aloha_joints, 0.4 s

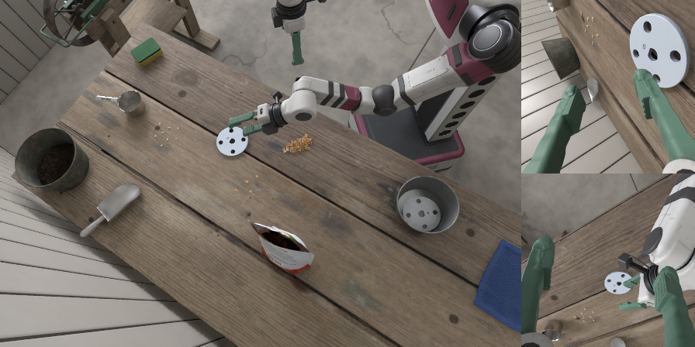R joints 107 2 15 -157 115 -154, 526 40 1083, 0 0 -100, 0 100 0, 100. L joints 46 1 71 3 -53 93, 713 148 901, 86 -18 -48, -47 10 -88, 51. Torso joints 673. Camera 649 673 1907, 3 -34 -94, -97 20 -11
[0.800, 0.011, 1.237, 0.057, -0.925, 1.618, 0.51, 1.874, 0.032, 0.257, -2.732, 2.005, -2.686, 1.00, 0.673]

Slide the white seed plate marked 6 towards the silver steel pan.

[0.916, 0.019, 0.861, 0.074, -0.661, 1.628, 0.51, 1.879, 0.031, 0.244, -2.732, 1.999, -2.689, 1.00, 0.673]
